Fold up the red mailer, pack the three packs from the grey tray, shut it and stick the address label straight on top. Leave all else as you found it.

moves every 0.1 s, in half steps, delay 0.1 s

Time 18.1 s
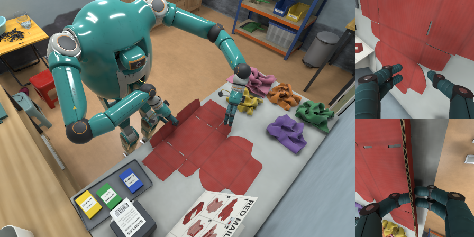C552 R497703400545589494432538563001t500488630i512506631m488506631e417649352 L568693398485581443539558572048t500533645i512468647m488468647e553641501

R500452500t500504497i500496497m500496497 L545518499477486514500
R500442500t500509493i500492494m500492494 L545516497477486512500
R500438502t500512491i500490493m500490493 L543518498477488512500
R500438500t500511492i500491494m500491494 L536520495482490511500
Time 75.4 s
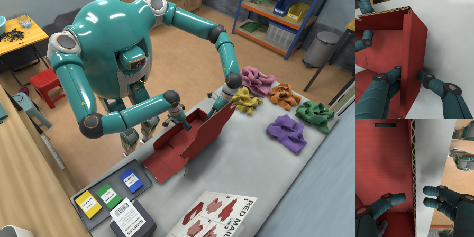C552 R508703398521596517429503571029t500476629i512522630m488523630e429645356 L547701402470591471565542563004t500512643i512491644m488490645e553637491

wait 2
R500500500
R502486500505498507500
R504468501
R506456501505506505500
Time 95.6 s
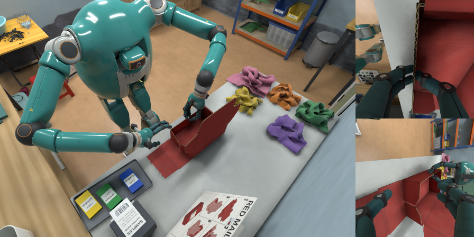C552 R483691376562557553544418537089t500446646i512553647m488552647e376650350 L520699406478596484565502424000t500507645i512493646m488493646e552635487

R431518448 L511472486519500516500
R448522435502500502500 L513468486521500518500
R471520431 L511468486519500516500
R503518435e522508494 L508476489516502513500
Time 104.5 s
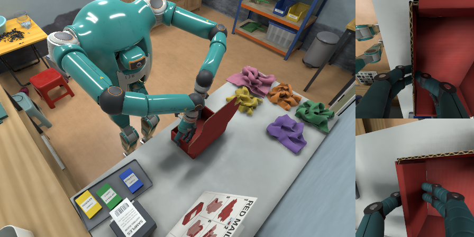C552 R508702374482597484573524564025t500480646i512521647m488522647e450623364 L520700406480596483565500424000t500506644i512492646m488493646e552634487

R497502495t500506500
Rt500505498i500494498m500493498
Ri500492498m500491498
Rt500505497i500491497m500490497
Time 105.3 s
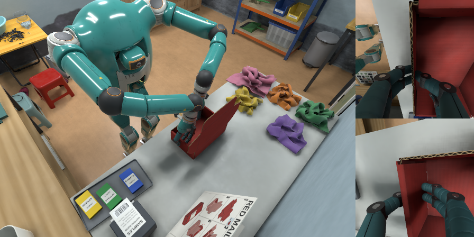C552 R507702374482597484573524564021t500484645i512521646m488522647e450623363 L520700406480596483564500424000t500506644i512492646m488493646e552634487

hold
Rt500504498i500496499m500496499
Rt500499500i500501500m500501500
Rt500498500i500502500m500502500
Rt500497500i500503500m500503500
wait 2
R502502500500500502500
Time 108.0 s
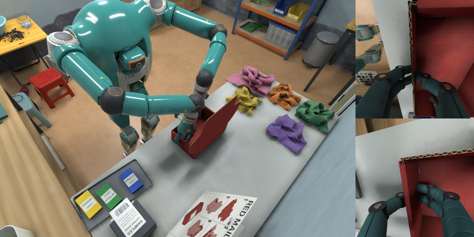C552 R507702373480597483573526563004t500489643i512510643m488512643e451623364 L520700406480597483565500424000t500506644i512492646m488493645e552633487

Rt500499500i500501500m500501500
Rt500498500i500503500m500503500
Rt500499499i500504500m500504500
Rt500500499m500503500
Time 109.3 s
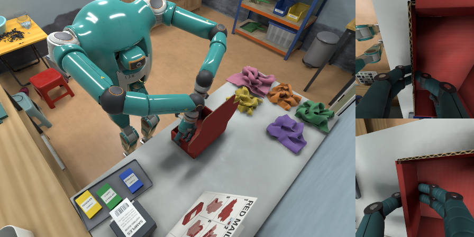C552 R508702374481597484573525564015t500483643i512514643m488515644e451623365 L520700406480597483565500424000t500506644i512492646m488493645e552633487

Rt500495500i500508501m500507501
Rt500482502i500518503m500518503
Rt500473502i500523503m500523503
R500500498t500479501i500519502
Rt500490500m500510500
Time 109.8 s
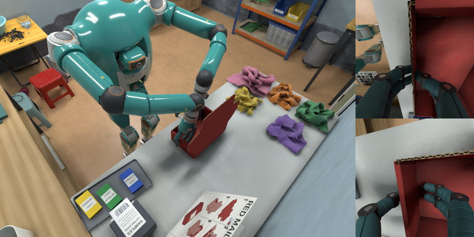C552 R508702374481597484573525564045t500467645i512529646m488530646e451623365 L520700406480596483565500424000t500506644i512492646m488493645e552633487

Rt500498500m500505500
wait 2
Ri500501500
hold
R500494498
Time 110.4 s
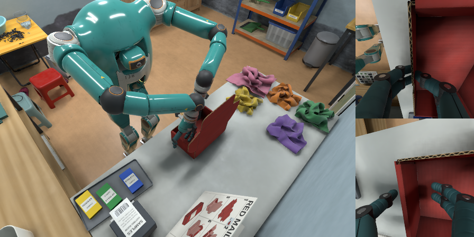C552 R508702374481597484573525564066t500458645i512540646m488541647e451623365 L520700406480597483565500424000t500506644i512492646m488493645e552633487

R502468500
R500438500 L498516502
R494420497 L498508502
R484422489502500498500 L498502502
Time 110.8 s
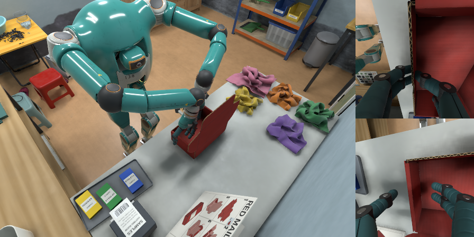C552 R508693374481597484573525564066t500458645i512541646m488541647e450619364 L520700406480597483565500424000t500506644i512492646m488493646e552633487

R463444472503500496500e454458463 L498500500
R441468456505500497500
R426492443507500495500 L500502498
R417508435509498494500 L501502496500498500500
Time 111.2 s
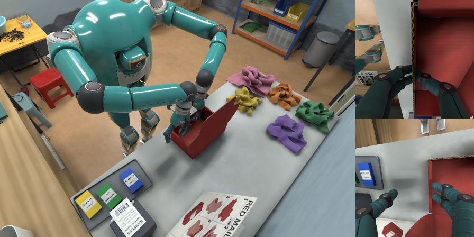C552 R498682367484598486573521565066t500458645i512541646m488541647e440611356 L520699406480597484564500423000t500506644i512492646m488493646e552633486

R413510432508498491500 L503502494500496500500
R413510432508500491500e390492458 L503502494
R413512432507500493500 L503502494500498500500
R413512432509500494500 L503502494500498500500
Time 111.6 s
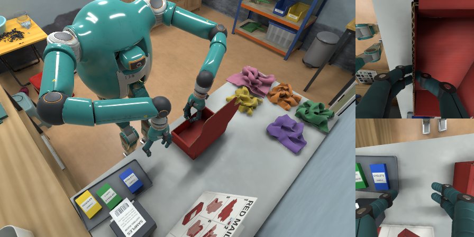C552 R480684353491599491574513566066t500458645i512541646m488541647e417610344 L520699405480597483566501425000t500506644i512492646m488493646e552633486

R414510430509498494500 L503502494500498500500
R413510432507498493500 L501504496500498500500
R413510432507500493500 L500508498500498500500
R424508442507500493500e421486507 L500512500
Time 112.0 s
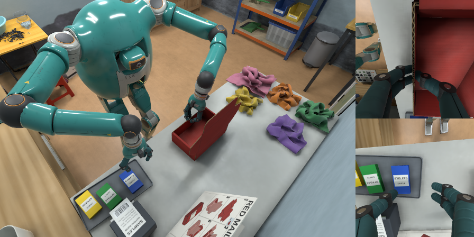C552 R461686338496600497574505567066t500458645i512541646m488541647e393609341 L521699404480597483567501426000t500506644i512492646m488493646e552633485

R456506465
hold
hold
hold
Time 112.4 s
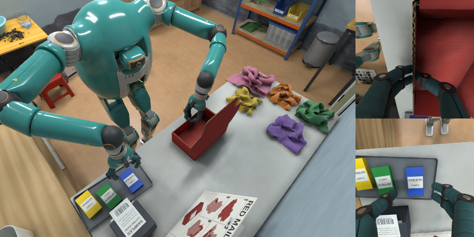C552 R453686332499600500574501567066t500458645i512541646m488541647e383607342 L521700404480596483567500426000t500506644i512492646m488493646e552633485

hold
L500500500500500500500
hold
hold
hold
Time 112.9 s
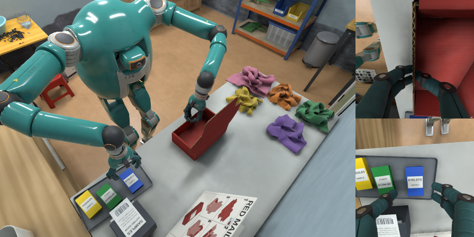C552 R453686332499600500574501567066t500458645i512541646m488541647e383607342 L521699404480596483567501426000t500506644i512492646m488493646e552633485

hold
R503530496 Lt500485493i500512495m500513495
R505558493 Lt500499500i500501500m500501500
R504570493 Lt500501500i500499500m500499500
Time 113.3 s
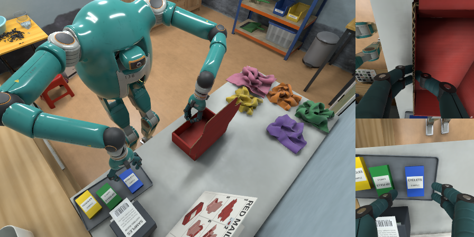C552 R453690332499600500574501567066t500458645i512541646m488541647e383608342 L521699404480596483567501426000t500507644i512492646m488493646e552633485

R504566493 Lt500502499i500497499m500497499
R503556494 Lt500503499i500497499m500497499
R500544498 Lt500509500i500492500m500492500
R500536500 L500492500t500514501i500488501m500488501
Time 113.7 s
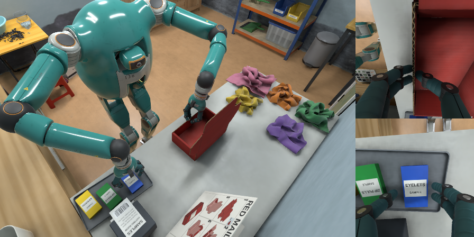C552 R454703330499600500574501567066t500458645i512541646m488541647e387615342 L521699404480596483567501426004t500510644i512489645m488489646e552633485

R500528502 L498484500i500490501
R500516500 L500486500
R498508500500498500500 Lm500497500
hold
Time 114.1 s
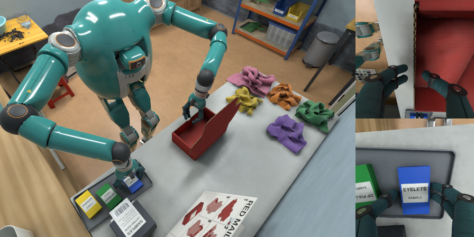C552 R454708330499600500574501568066t500458645i512541646m488540646e388618342 L521697404480596483567500426027t500523645i512478647m488479647e552632485

R498506500
hold
hold
Rt500505500i500495500m500495500 L500464500
L502430500
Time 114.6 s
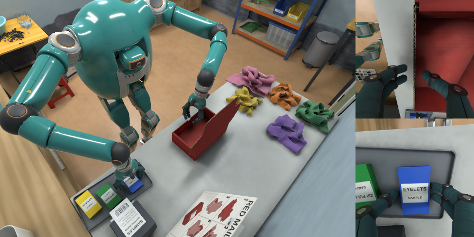C552 R454708330500600500573500568066t500458645i512541646m488540646e388618342 L521697404480596483567501426028t500523645i512478647m488478647e552632485

Rt500505500 L513422507
Rt500505500i500495500m500495500 L525436517
Rt500505500 L543450531
Rt500505500i500495500m500495500 L557464544
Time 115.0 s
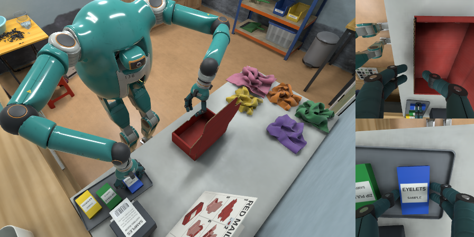C552 R454708331500600500573500568057t500463645i512537646m488538646e388618342 L524682406480596482567500426028t500523645i512478647m488478647e554624488

Rt500499500 L563468545500498500500
Rt500501500i500500501m500500501 L568468538500496500500
Rt500509499i500494500m500494500 L571464524500494502500
R496502499t500518496i500488498m500488498 L573462514497490504500
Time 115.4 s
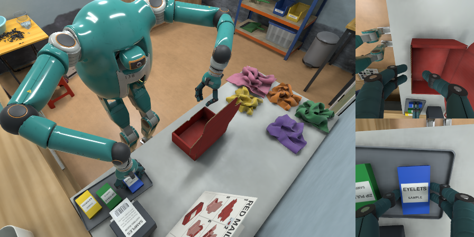C552 R454708331500600500573500568055t500464645i512536646m488536646e388618342 L537674415481596482568500427028t500523645i512478647m488478647e557619499

R497476504t500523494i500482497m500482497 L576460509495488503500
R504448511t500521494e496466499 L576460509497486504500
R525428527t500522493i500481496m500481496 L576458509497486504500
R542428547 L576462509495486503500
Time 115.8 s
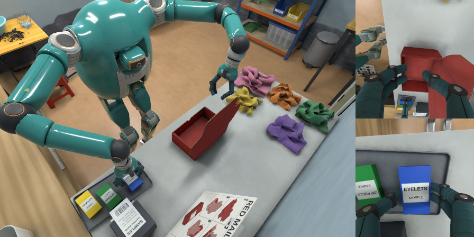C552 R454702331499600500573501568050t500468645i512535646m488535646e387615341 L553666417480595478574500433028t500523645i512478647m488478647e557616504

R558432558 L576460507495488503500
R569442564 L570462506498488502500
R579460566500498500500 L542478502498492502500
R589474566e588498509
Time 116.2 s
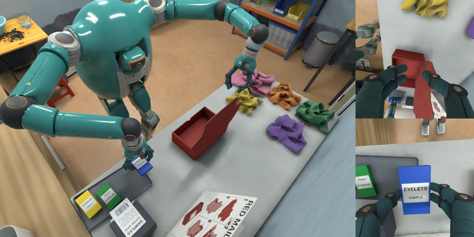C552 R466688343499600500573501568050t500468645i512535646m488535646e395610341 L570657419479594473580501441028t500523645i512478647m488478647e557612504

R595484566e599502515
R597490566500498500500e602506522 L500500500500500498500
R595494568e602510528
R597492566e599506538
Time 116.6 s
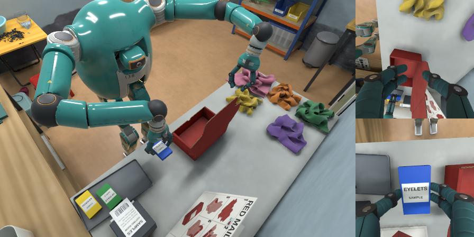C552 R487684358499600500572501569050t500468645i512535646m488535646e416611344 L571656419480594472581501442028t500523645i512478647m488478647e557612504

R597494568500498500500e597508546
R594500569e596510553
R594506571e592512561
R590508569e587512568
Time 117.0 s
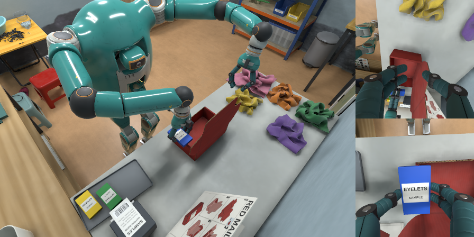C552 R508683372498600500571502570050t500468645i512535646m488535646e438613354 L571656419480594473581500442028t500523645i512478647m488478647e557612504

R583528563e578524572
R573548553e567536572
R554564535e547542560
R533574519e530544545
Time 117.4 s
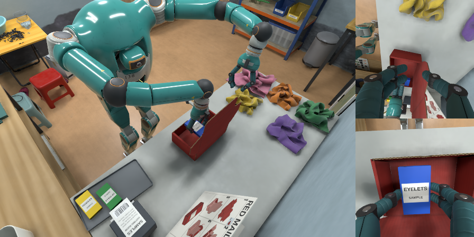C552 R526688386498600500571502570050t500468645i512535646m488535646e456618370 L571656419480594473581500442028t500523645i512478647m488478647e557612504

R515574505
R504566499
R500554498
R500542498
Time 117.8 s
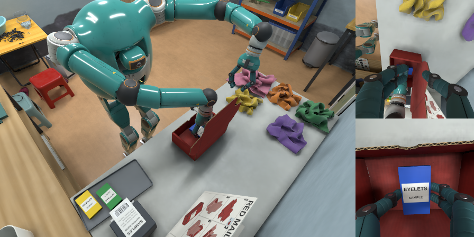C552 R531704388498600500571502570050t500468645i512535646m488535646e461627378 L571656419480594472581500442028t500523645i512478647m488478647e557612504

R500522498
R498512498
hold
hold
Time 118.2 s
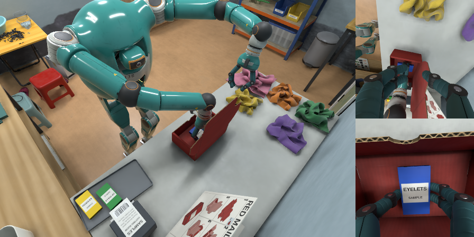C552 R531708388499600500571500570050t500467645i512534646m488534646e461630379 L571656419480594472581500442028t500523645i512478647m488478647e557612504

R496510497498500502500
hold
hold
L502498498
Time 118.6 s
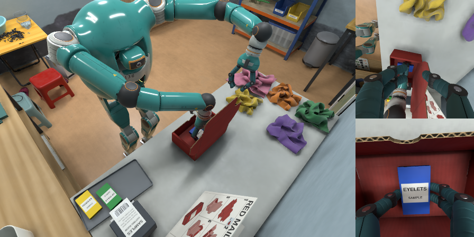C552 R531708388500600500571500570050t500467645i512534646m488534646e460630378 L571656419480594472581500442028t500523645i512478647m488478647e557612504

R498510498
L502500498
hold
hold
R500500498500500500500
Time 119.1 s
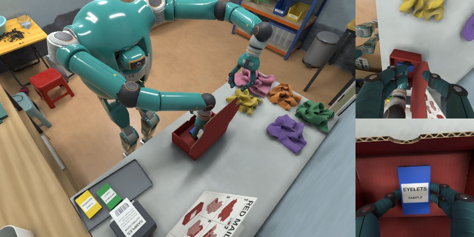C552 R531708388500600500571500570050t500467645i512534646m488534646e460630378 L571656419480594472581500442028t500523645i512478647m488478647e557612504

hold
hold
hold
R500502500t500520494i500484497m500485497
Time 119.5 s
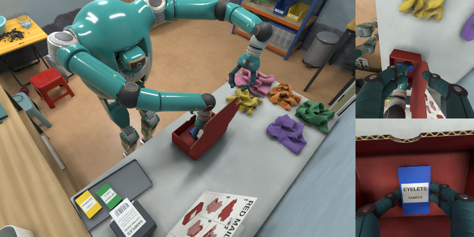C552 R531708388500600500571500570050t500467645i512534646m488534646e460630378 L571656419480594472581500442028t500523645i512478647m488478647e557612504

Rt500509498i500493499m500493499
Rt500499500i500501500m500501500
Rt500499500i500502500m500502500
Rt500498500i500503500m500503500
Rt500497500i500504500m500504500
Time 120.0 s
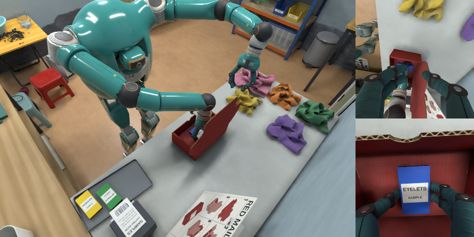C552 R531708388500600500571500570055t500464645i512536646m488536646e460630378 L571656419480594472581500442028t500523645i512478647m488478647e557612504

Rt500493500i500507500m500506500
Ri500507500m500507500
Ri500507501m500507501
Ri500505501
Ri500504501m500504501
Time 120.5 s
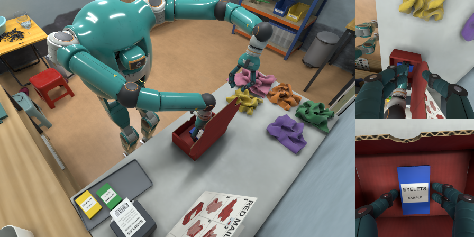C552 R531708388500600500571500570067t500458645i512542646m488543646e460630378 L571656419480594472581500442028t500523645i512478647m488478647e557612504

hold
R500502502
R500484502498500502500
R498458502m500501500
R495424503500500502500i500497500m500497500
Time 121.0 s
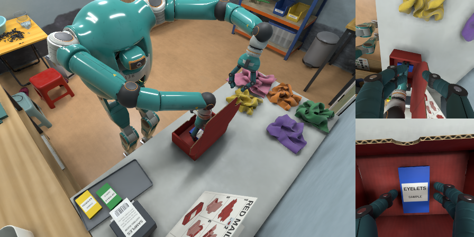C552 R531706388499600500571501570070t500458645i512545647m488545647e460629378 L571656419480594473581500442028t500523645i512478647m488478647e557612504

R489402504i500496500m500496500
R473408491e476442459
R451432470e456452442
R428462449e435470428
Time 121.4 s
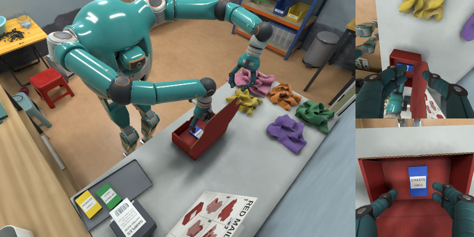C552 R527687387499600499571501570067t500458645i512542647m488542647e457619371 L572656419480594472581500442028t500523645i512478647m488478647e557612504

R411478434500498500500e415480422
R402492428e407488425
R403492424502498502500e403486434
R402498426502498502500e401490444
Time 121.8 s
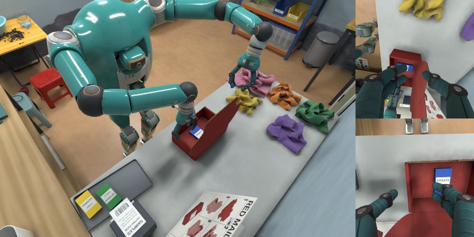C552 R507682373500600499570501571067t500458645i512542647m488542647e439613355 L571656419480594472581500442028t500523645i512478647m488478647e557612504

R402498426e399490454
R402504426500498502500e399492464
R403508424e399492472
R403506424502498502500e400490478
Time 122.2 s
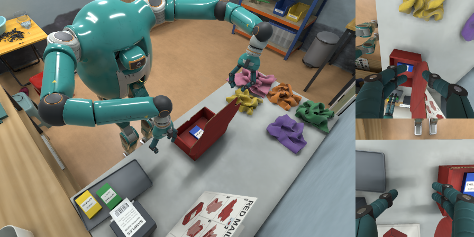C552 R486682357499600499569501572067t500458645i512542647m488542647e417611345 L571656419480594472581500442028t500523645i512478647m488478647e557612504

R403508424502498500500e401490485
R402508426500498500500
R404504426
R403506424500498502500
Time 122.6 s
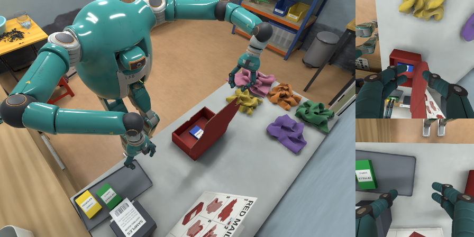C552 R464684340499600500568501573067t500458645i512542647m488542647e395609341 L571656419480594472581500442028t500523645i512478647m488478647e557612504

R403508424
R402508426500498500500
R404506426500498500500e433482517
R433504448
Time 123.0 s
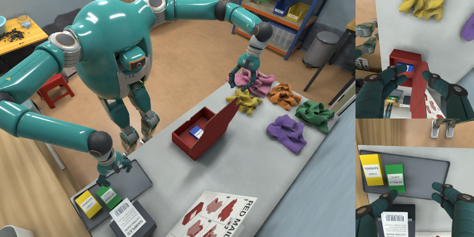C552 R443685324499600500567501574067t500458645i512542647m488542647e376607344 L571656419480594472581500442028t500523645i512478647m488478647e557612504

R472502478
hold
hold
hold
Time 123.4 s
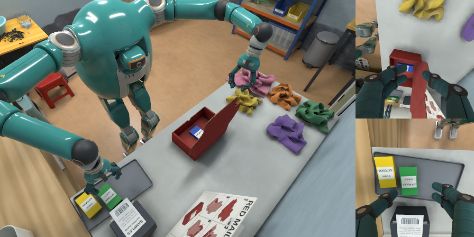C552 R436686319499600500567501574067t500458645i512542647m488542647e371605345 L572656419480594473581500442028t500523645i512478647m488478647e557612504

hold
R498528491
R497556483
R496568481
